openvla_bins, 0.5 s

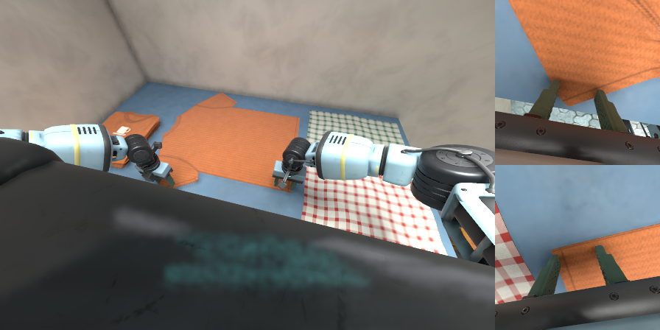R 149 82 677, -1 58 81, -96 -22 14, 54. L -343 69 686, 0 58 82, 96 21 -15, 54. Base. Head 14 54. Camera 1425, 0 -58 -81

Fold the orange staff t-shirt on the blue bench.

130 133 136 129 128 127 125 128 133 136 128 128 128 125 128 128 128 128 128
